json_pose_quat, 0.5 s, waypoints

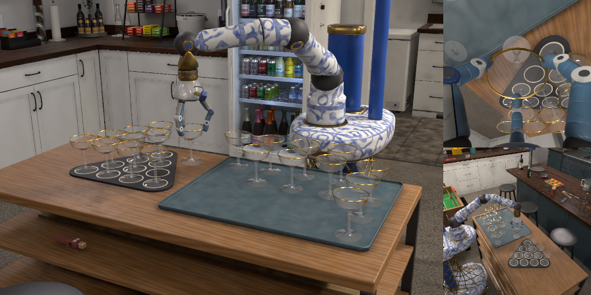R 564 -264 178, -1 -1 -100, 50 -87 0, 76, tips 0 -46 146, 40 23 146, -40 23 146. Base. Camera 1927 588 633, -84 -46 -31, -47 88 -2
{"arm": {"position": [0.564, -0.264, 0.178], "rotation": [0.003, 0.966, 0.258, -0.005], "gripper": 0.076, "thumb": [0.000, -0.046, 0.146], "index": [0.040, 0.023, 0.146], "middle": [-0.040, 0.023, 0.146]}, "base": [0.000, 0.000, 0.000]}

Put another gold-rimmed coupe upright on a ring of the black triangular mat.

{"arm": {"position": [0.561, -0.376, 0.155], "rotation": [0.004, 0.966, 0.258, -0.008], "gripper": 0.062, "thumb": [0.000, -0.037, 0.145], "index": [0.027, 0.016, 0.144], "middle": [-0.027, 0.016, 0.144]}}
